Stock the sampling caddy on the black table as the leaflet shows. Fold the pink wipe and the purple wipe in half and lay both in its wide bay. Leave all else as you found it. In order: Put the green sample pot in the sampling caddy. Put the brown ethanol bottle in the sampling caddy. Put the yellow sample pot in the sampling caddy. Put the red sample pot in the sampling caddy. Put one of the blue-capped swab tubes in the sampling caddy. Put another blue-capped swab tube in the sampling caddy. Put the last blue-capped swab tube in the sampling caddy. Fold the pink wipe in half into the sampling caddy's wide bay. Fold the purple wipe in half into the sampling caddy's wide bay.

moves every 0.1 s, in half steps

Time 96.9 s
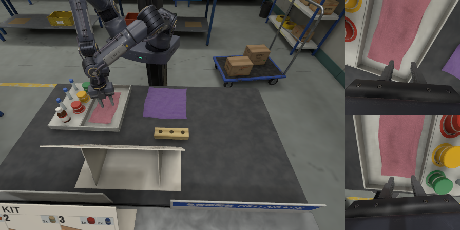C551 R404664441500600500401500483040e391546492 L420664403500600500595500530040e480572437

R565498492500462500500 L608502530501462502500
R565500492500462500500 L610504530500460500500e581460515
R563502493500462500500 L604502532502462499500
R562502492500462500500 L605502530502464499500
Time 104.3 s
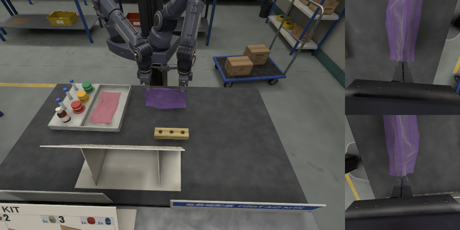C551 R469659431500600500494500400002e420564481 L517660429500600500506500600002e532539475

R491420505500506500500 L492418493500506500500
R485432510500514500500 L483432485500514500500
R474452515500524500500 L472450474500524500500
R466466519500532500500 L460462465500532500500
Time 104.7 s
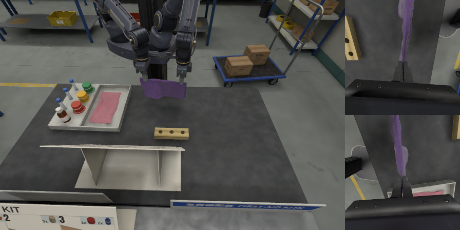C551 R466645433500600500484500401002e416555486 L514645425499600500516500599002e529534481

R465476520501536502500 L453474460499536498500
R466482522501536502500 L451482460499538498500
R469488522500536500500 L449488461499538498500
R470492521500538500500 L445492462499538498500
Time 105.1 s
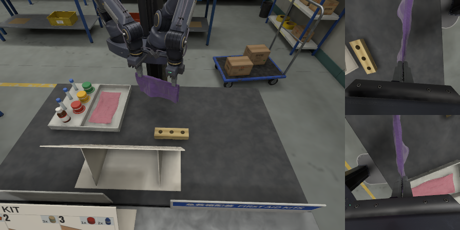C551 R459641437500600500459500409002e412548490 L503641417500600500541500591002e528536475

R471496518501538502500 L441494460500540500500
R474498518501536502500 L440496463500538500500
R475498517500536500500 L439498464498538501500e493530455
R478498517500538500500 L437498465497538500500e490530455
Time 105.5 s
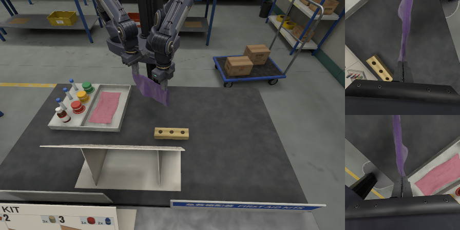C551 R454641440500600500435500424002e410544494 L491641409500600501565500576002e526542466

R481498515500538500500 L436498467497538500500
R483498514500538500500 L431498468499540498500
R481498512501538502500 L431498470500540500500
R483498508501536502500 L433498474498538501500
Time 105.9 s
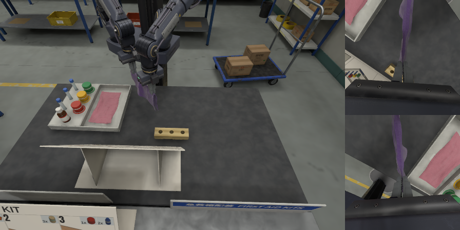C551 R450641442500600500416500445002e410541497 L476641402500600501584500555002e521548456

R486500508500536500500 L433498476497536500500
R487500506500536500500 L429498477497536500500
R488498504500536500500 L427498479500536500500
R488498501500536500500 L428498480500538500500
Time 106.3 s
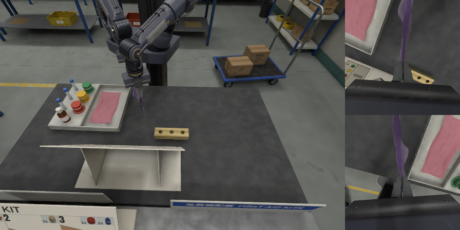C551 R447641443500600500405500469002e411539498 L462641397500600501595500531002e513554449

R487498500500538500500 L426498484498538501500
R486500498500538500500 L426500487497536500500
R485504497500532500500 L430502489497532500500
R482510496500526500500 L434508491500528500500
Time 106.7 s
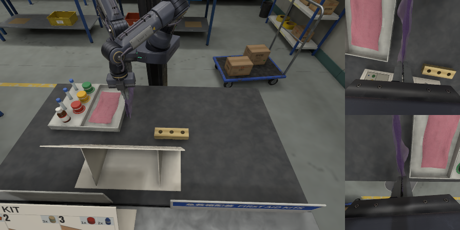C551 R444641442500600500400500496002e412539499 L446641393500600500600500504002e503559443

R472520499500518500500 L441518496500520500500
R461532503500510500500 L444530501498510501500
R452540504 L446540502
R444548506 L444548503
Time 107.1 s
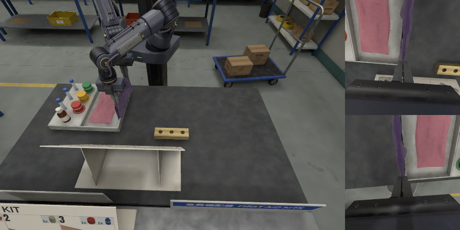C551 R437648441500600499400500505002e410540497 L434648393500600501600500495002e494566439

R441550506 L442550505
R439552507 L441550506e451548483
R441552506 L442548505
R442552507 L444548503
